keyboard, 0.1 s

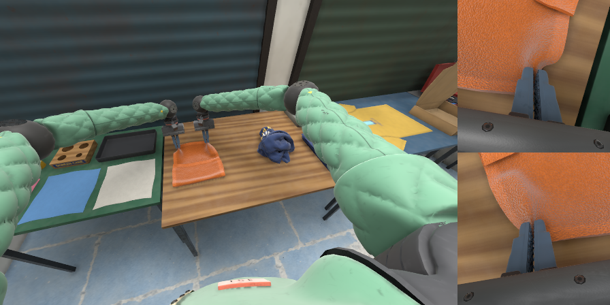R -128 644 711, 8 94 -34, -97 0 -24, 4. L -288 642 663, 9 94 -33, -97 1 -25, 4. Base. Head -14 46. Camera 1506, 0 72 69, 100 0 0

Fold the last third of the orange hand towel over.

R> d1 r4 s4 i2 x4 L> r4 s4 i2
